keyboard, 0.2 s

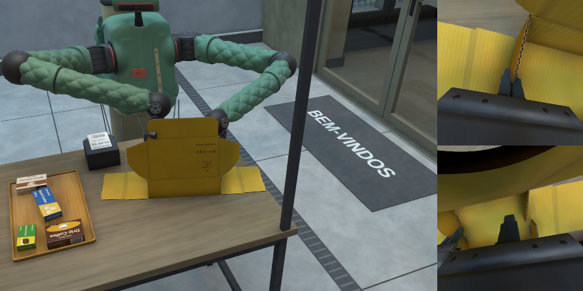R -176 929 1328, 5 97 -26, -99 2 -11, 0. L 19 1019 1372, 4 93 -38, -99 0 -11, 3. Base. Camera 1036, 1 54 84, 100 -2 0

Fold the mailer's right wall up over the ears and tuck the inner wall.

R> a41 r6 i2 q1 l4 L> x3 B 0 0 -0.1
